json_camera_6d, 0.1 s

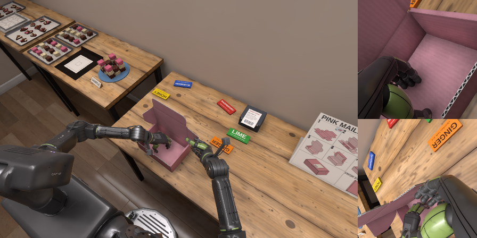R 59 96 932, -72 -44 54, 53 16 83, 61, tips 15 9 125, 21 85 126, 4 85 125, -13 86 122, -28 88 109. L -93 168 1165, 1 61 79, -90 35 -26, 48, tips 15 -14 124, 21 -76 124, 4 -78 124, -12 -81 121, -28 -83 110. Base. Camera 1842, -8 -60 -80
{"right": {"position": [0.059, 0.096, 0.932], "rotation": [0.451, -0.885, -0.119, 0.533, 0.159, 0.831], "gripper": 0.061, "thumb": [0.015, 0.009, 0.125], "index": [0.021, 0.085, 0.126], "middle": [0.004, 0.085, 0.125], "ring": [-0.013, 0.086, 0.122], "little": [-0.028, 0.088, 0.109]}, "left": {"position": [-0.093, 0.168, 1.165], "rotation": [0.436, 0.708, -0.556, -0.900, 0.351, -0.258], "gripper": 0.048, "thumb": [0.015, -0.014, 0.124], "index": [0.021, -0.076, 0.124], "middle": [0.004, -0.078, 0.124], "ring": [-0.012, -0.081, 0.121], "little": [-0.028, -0.083, 0.110]}, "base": [0.000, 0.000, 0.000]}

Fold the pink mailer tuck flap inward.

{"right": {"position": [0.062, 0.090, 0.931], "rotation": [0.549, -0.835, -0.019, 0.456, 0.281, 0.845], "gripper": 0.062, "thumb": [0.015, 0.008, 0.125], "index": [0.021, 0.086, 0.126], "middle": [0.004, 0.085, 0.125], "ring": [-0.013, 0.085, 0.122], "little": [-0.028, 0.088, 0.109]}, "left": {"position": [-0.098, 0.177, 1.175], "rotation": [0.436, 0.710, -0.553, -0.900, 0.330, -0.286], "gripper": 0.055, "thumb": [0.015, -0.014, 0.124], "index": [0.021, -0.083, 0.126], "middle": [0.004, -0.083, 0.126], "ring": [-0.012, -0.080, 0.121], "little": [-0.028, -0.083, 0.110]}, "base": [0.000, 0.000, 0.000]}
